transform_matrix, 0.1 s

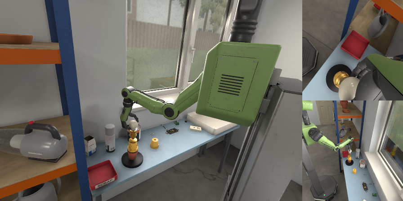R 533 -165 298, -29 -50 -82, 39 72 -58, 51, tips 16 12 124, 21 78 125, 4 79 125, -13 74 121. Base. Camera 55 555 812, 42 -83 -36, -88 -47 7
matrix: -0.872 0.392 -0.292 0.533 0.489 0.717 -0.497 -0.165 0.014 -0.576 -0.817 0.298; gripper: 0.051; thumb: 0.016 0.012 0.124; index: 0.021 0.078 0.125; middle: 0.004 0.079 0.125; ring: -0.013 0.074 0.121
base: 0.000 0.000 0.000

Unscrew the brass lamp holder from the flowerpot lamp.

matrix: -1.000 0.011 -0.007 0.530 0.013 0.833 -0.553 -0.164 0.000 -0.553 -0.833 0.296; gripper: 0.036; thumb: 0.016 0.024 0.124; index: 0.021 0.073 0.125; middle: 0.004 0.075 0.124; ring: -0.013 0.075 0.121
